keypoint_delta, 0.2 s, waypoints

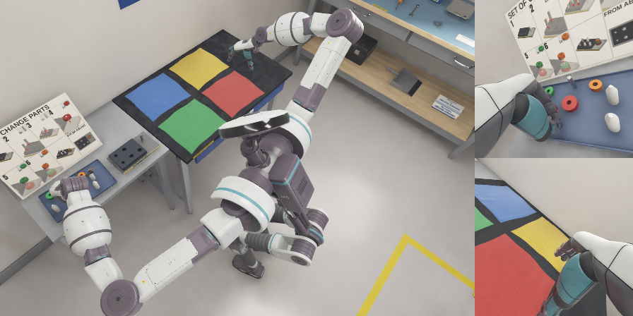R 97 1200 1405, 0 100 0, -87 0 49, 119, tips 21 -14 152, 30 130 154, 6 130 155. L -639 1288 579, 0 100 1, 96 1 -27, 0, tips 22 -47 152, 30 -61 153, 6 -71 155. Base. Camera 2158, 6 84 54, 100 -7 0

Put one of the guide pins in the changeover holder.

Rt500500500 L500495500t500489497i499507498m501509497 B500500500
